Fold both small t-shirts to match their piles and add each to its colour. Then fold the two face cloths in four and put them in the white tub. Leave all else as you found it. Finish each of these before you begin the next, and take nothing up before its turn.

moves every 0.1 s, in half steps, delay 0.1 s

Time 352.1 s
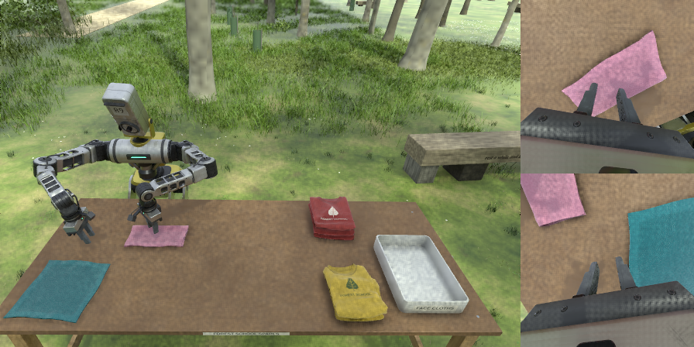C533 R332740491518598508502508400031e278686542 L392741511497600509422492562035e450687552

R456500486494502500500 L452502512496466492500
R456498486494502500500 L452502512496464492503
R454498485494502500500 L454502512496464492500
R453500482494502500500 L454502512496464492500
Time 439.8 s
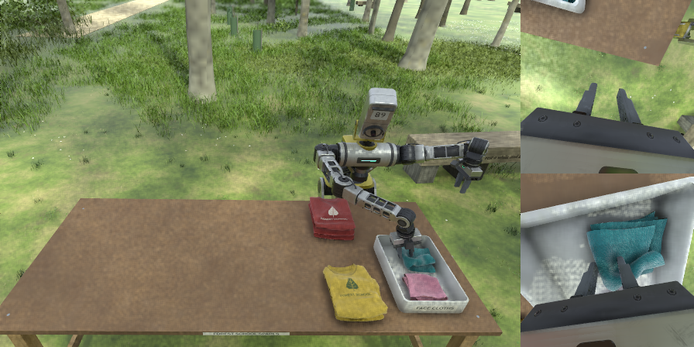C533 R666754492525597501597475503035e601701542 L732703544500600500498500600037e770680596

R477472499500500506500
R481470500500500506500
R487468500500500506500
R494466498500500506500
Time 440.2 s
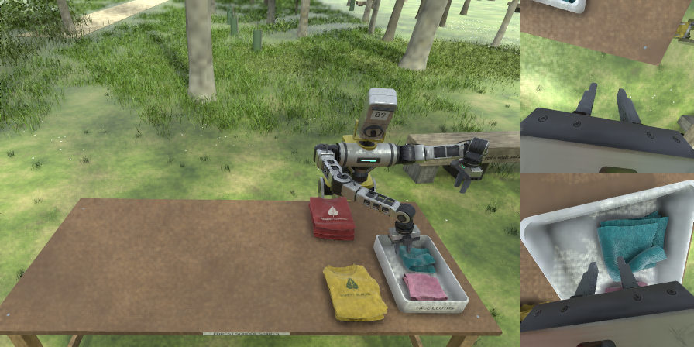C533 R662746491519598501598481503035e600697542 L732703544500600500498500600037e770680596

R498464499
R500464500501500503500
R502466501
R508466501500500500497
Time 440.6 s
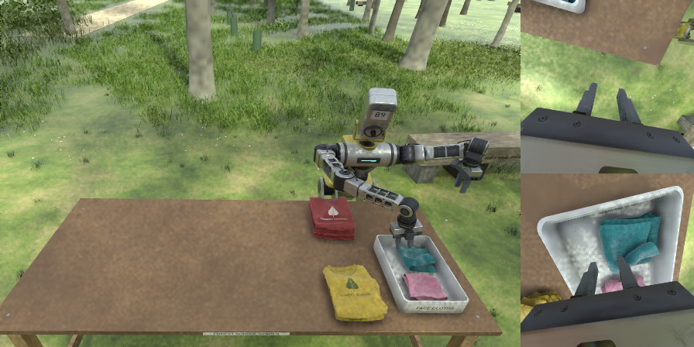C533 R662740491518598501598482503035e602693543 L732703544500600500498500600037e770680596

R515468501498500499497
R521472501
R525476500501500498500
R527478501501500496500
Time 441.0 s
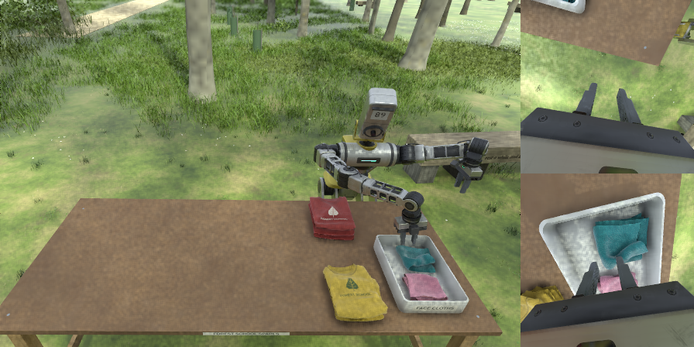C533 R666733491519598501598481503032e608690544 L732703544500600500498500600037e770680596

R525484502499500496500
R518490502499500496497
hold
hold
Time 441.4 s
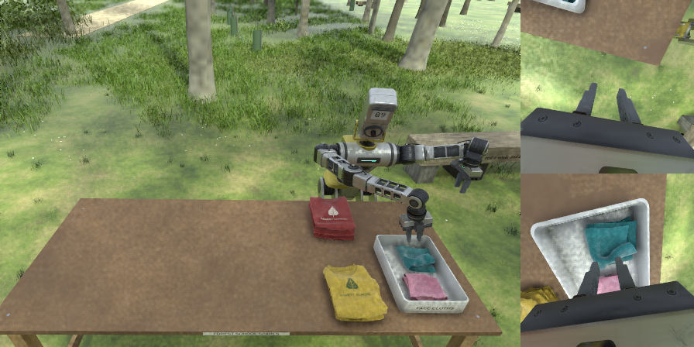C533 R669731492521598501598479503029e612689546 L732703544500600500498500600037e770680596

hold
R510504503497500497495
R520510509496502492486
R529518516494502487500
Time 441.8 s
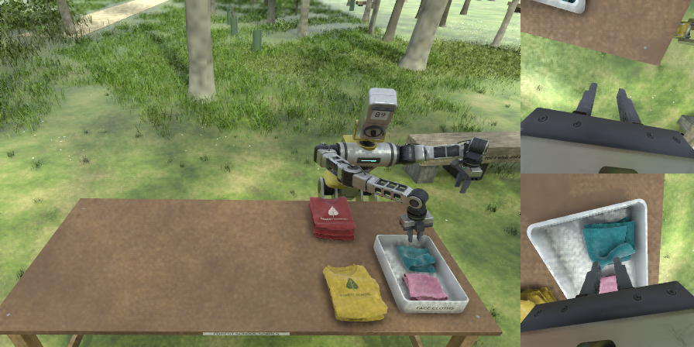C533 R672733493525597498597475502015e609690545 L732703544500600500498500600037e770680596

R536522520490502484494
R536528520490502484500
R534530518492502485500
R533534515494500487500
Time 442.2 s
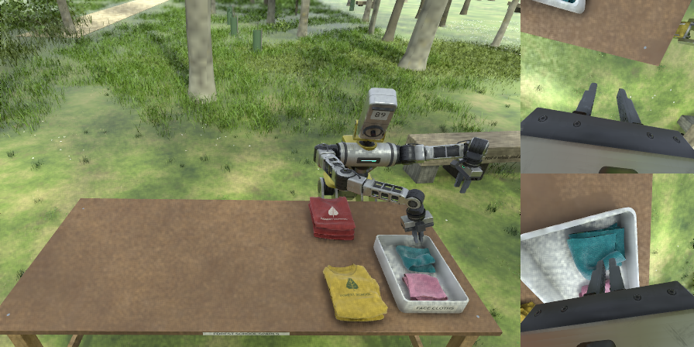C533 R679738496534594492594466503009e602694543 L732703544500600500498500600037e770680596

R530536512494500487500
R526540511495500490500
R521542507496500492503
R517542499496500494503
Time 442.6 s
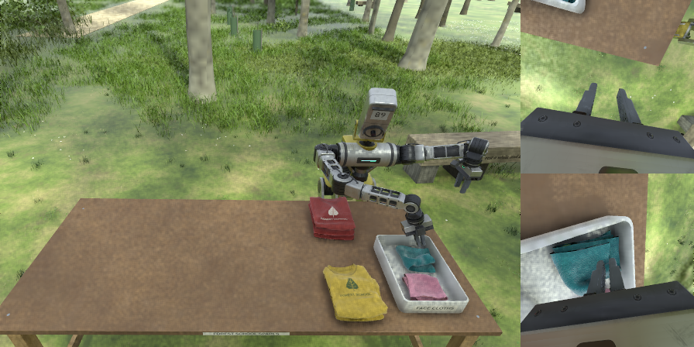C533 R685746499541591489591459504012e600699542 L732703544500600500498500600037e770680596

R513538487495502496496
R507524471494502498500
R504512455492502499500
R502504448490502499500
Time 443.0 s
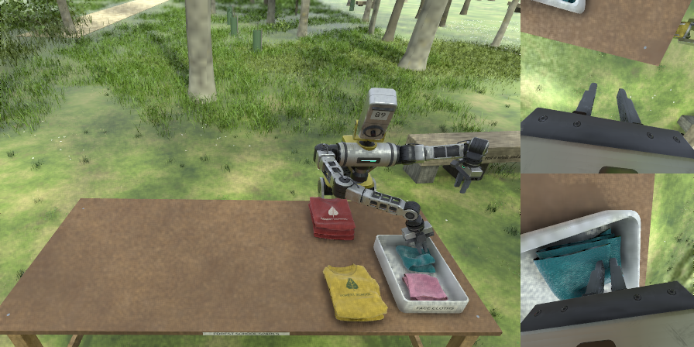C533 R686752493542589484591458505012e604703543 L732703544500600500498500600037e770680596

R502500448489502501500
R502500448489502501500
R502502448487502500500
R500502448486502498500
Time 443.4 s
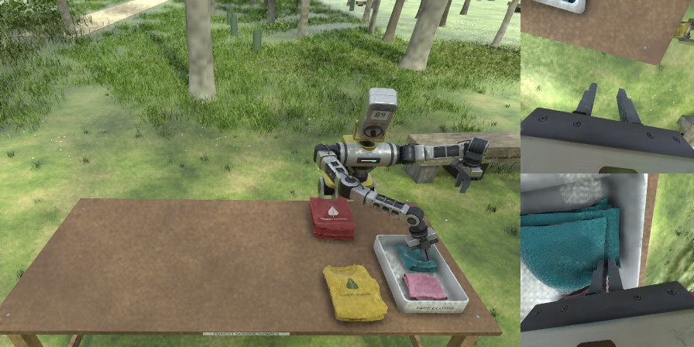C533 R687752482542588477591459507006e611704544 L732703544500600500498500600037e770680596

R502498450488504498504
R499484460492504499500
R497468470494502500504
R491456482
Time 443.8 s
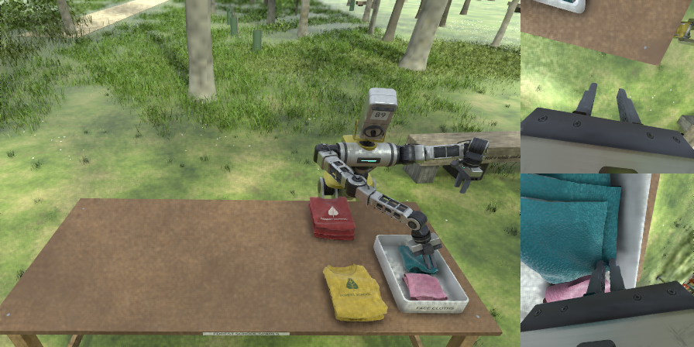C533 R686749473542586470591458508013e620702547 L732703544500600500498500600037e770680596

R489454496499500502505
R482454503503500505500
R479456508506500508505
R475460513508500509500
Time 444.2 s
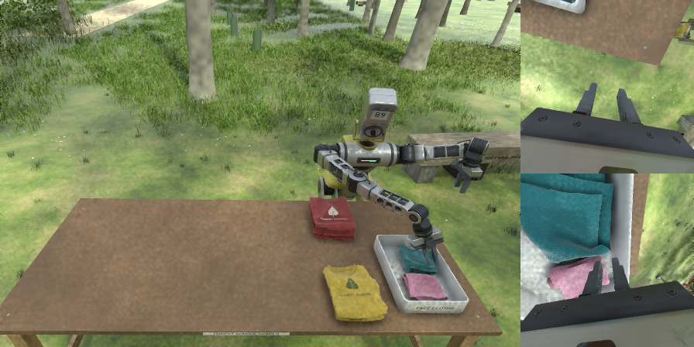C533 R682738473538588472592462507023e619697547 L732703544500600500498500600037e770680596

R473464518508500509505
R469468524510500509500
R470472526511500510500
R477478524510498508500
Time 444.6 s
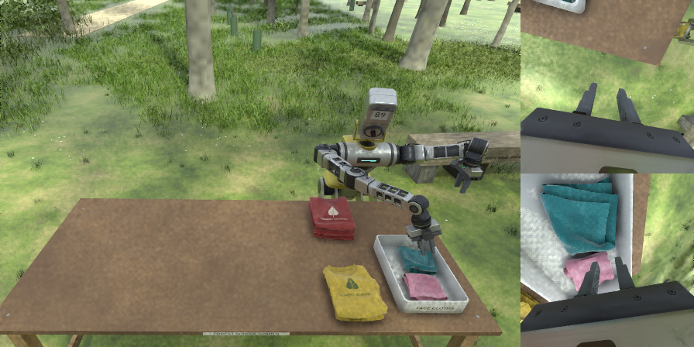C533 R676732478532592478595468505028e614692546 L732703544500600500498500600037e770680596

R486486518506498506500
R491494510
hold
hold
